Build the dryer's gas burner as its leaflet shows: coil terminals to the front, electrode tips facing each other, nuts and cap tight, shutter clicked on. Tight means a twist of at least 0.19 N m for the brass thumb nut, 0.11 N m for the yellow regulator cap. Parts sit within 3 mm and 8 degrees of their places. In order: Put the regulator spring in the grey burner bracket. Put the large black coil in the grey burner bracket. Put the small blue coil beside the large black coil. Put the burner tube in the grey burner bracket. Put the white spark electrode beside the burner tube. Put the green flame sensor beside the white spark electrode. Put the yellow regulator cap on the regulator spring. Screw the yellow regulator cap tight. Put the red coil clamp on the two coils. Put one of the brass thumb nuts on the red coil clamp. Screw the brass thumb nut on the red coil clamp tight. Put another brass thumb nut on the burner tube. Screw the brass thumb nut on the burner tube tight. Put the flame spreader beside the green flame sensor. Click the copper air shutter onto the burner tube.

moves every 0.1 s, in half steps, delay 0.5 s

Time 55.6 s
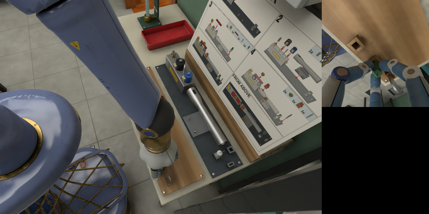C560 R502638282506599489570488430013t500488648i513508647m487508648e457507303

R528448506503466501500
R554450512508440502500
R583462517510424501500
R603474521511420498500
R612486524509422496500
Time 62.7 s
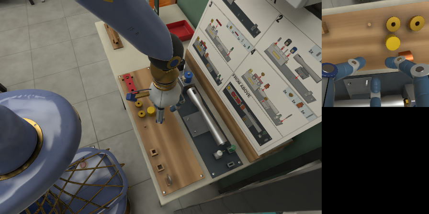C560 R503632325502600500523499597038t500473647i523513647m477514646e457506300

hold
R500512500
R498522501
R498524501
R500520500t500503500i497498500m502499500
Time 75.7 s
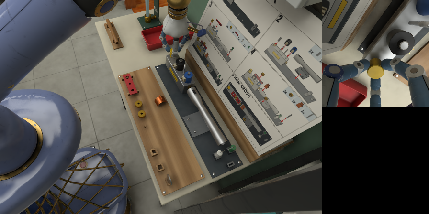C560 R515627385501600500413501451023t500481646i516509647m483510646e475534321

R500500500500622500500i484494493m511492494
R500500500500620500500
R500498500500620500500
R500500500500622500500
R500500500499622498500
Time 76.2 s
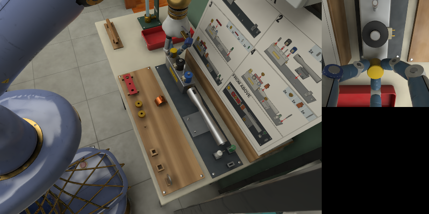C560 R514628385500600500407500536022t500481646i517508647m484510646e470531325

R500498500499620498500e485496517
R500500500500620500500
R502500499500620500500
R502498499500620500500
R500500500500620500500
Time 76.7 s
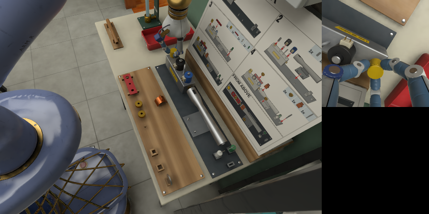C560 R514628385500600500489500599022t500481646i516509647m483510646e465529331

R500500500500622500500
R500498500499622498500
R500498500499620498500
R500500500499620498500
R500500500500620500500
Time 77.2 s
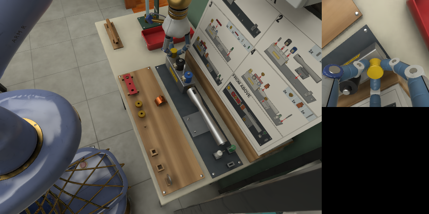C560 R514628385500600500583500556022t500481646i516509647m483510646e461529335

R500498500500622500500
R500498500500614500500
R500498500499572498500
R500498500499528498500
Rt500508496i488495494m510493495
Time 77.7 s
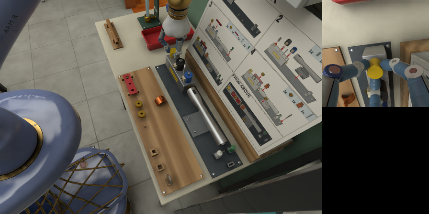C560 R514628385500600500593500462022t500481646i516509647m483510646e457529340

Rt500507497i490496495m508495496
hold
hold
R499498498
hold
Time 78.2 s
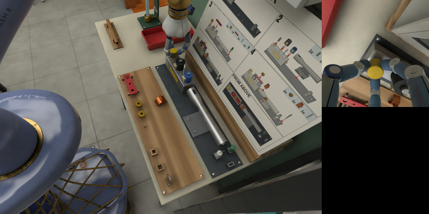C560 R515628385500600500540500408022t500481646i516509647m483510646e453530344

hold
Rt500503499i495498498m504497498
Rt500500499i499500500m500500501
Rt500499500i501500500m499501500
R500498500t500499500i501501500m498501500
Rt500498500i502501499m498501499
Rt500498500m498501500
Ri501501500
Rt500499500i502502500
R500500500500474500500t500499500i502501500
R500500500500428500500
R500498500501392502500t500499500
R500498500501380502500
R501498497500380500500
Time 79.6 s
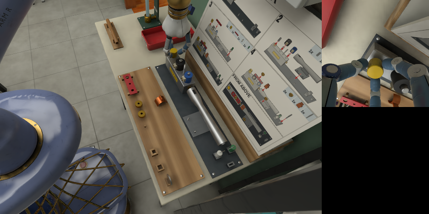C560 R515628385501600500541500409029t500478646i519511647m480512646e453530344

R499500498500380500500
R500500500500380500500
R500500500501380502500
R500500500499378503500
R500500500498378501500
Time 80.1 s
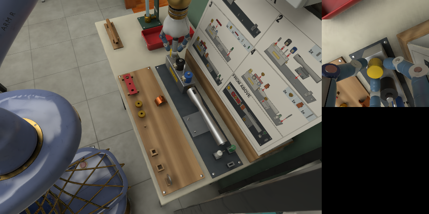C560 R515627385500600500588500453031t500476646i521512646m480512647e456529341

R500500500500380500500
R500500500500380500500
R500500500500380500500
R500500500500380500500
R499498498501380502500
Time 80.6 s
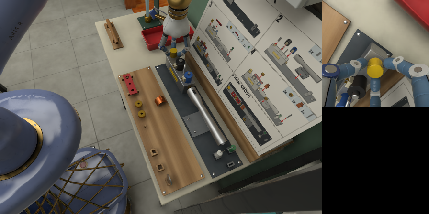C560 R514628385500600500576500566032t500476646i521512646m480512647e462529334

R499498498501380502500
R500500500500378500500
R500502500500378500500
R500500500500380500500
R500498500500380500500
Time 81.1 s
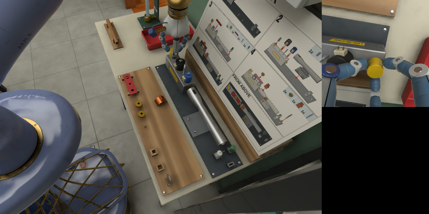C560 R515628385501600500477500597032t500476646i521512646m480512647e467530328

R500500500500380500500
R500500500500380500500
R500500500500406500500t500505500i496498500m504498500
R499500498500452500500
R500500500500486500500t500505500i496498500m504498500
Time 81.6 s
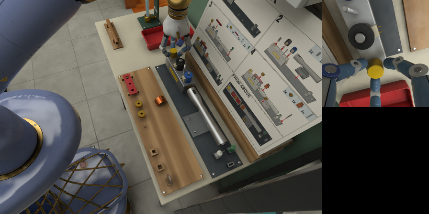C560 R515627385501600500403500525032t500476646i521512646m480512647e472533323

Rt500499500i496498500
Rt500501499i499499499m502499499
Rt500506498i494496497m507496497
Rt500510496i489494494m512493494
Rt500508497i490494495m510494495
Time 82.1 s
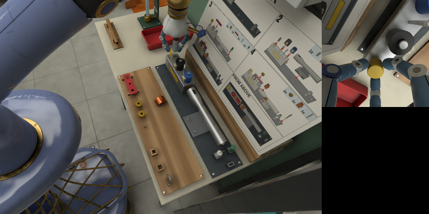C560 R515628385501600500413501451026t500480647i518510647m482510647e475535320

R499500498500526500500
R499498498500572500500
R500498500500608500500i490495495m510494495
R500498500500620500500t500509496i488495494m511493494
R500498500500622500500t500510496i487494494m512493494
R500498500500620500500i486494493m513492493
R500498500500620500500t500510495
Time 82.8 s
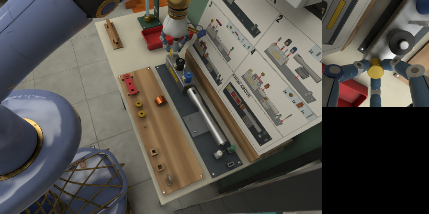C560 R515628385501600500410501457022t500481646i517509646m483510646e475534321

R500498500499620498500
R500498500499622498500
R500498500500622500500
R500498500500620500500
R500498500500620500500
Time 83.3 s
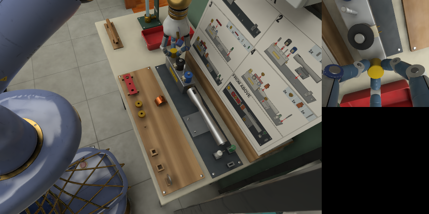C560 R515628385500600500423500564022t500482646i517509646m484510646e469531326

R500496500500620500500
R500496500500620500500
R500498500500622500500
R500496500499622498500
R500496500499620498500
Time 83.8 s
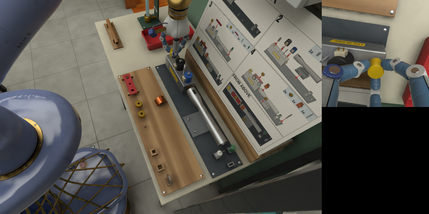C560 R514628385500600500510500599022t500482646i516509646m484510646e465529331

R500496500500620500500
R500496500502620499500
R500496500499620498500
R502496499499622498500
R502496499500622500500
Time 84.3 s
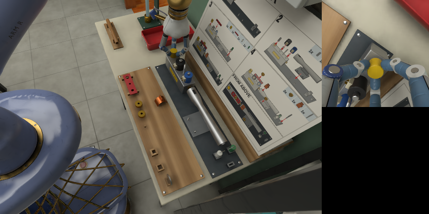C560 R514628385500600500593500536022t500481646i516509646m483509646e460529337

R500496500502594499500
R500496500500548500500i488494494m514494493
hold
hold
hold
